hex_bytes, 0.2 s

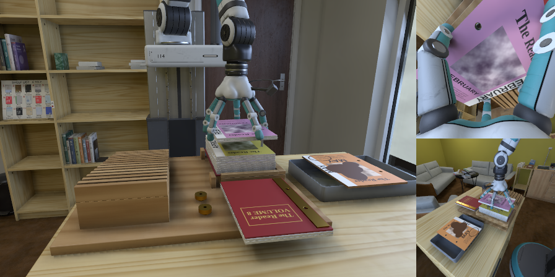R 69 175 722, -2 100 0, -99 -2 -13, 153, tips 0 -89 146, 112 -37 129, 43 69 149, -45 70 148, -112 -36 129. Base. Camera 303, 0 26 96, 100 1 0

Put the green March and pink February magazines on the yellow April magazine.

7FE80882280080080020480080080080080080081D7FE8007E57FF800800800800800800800
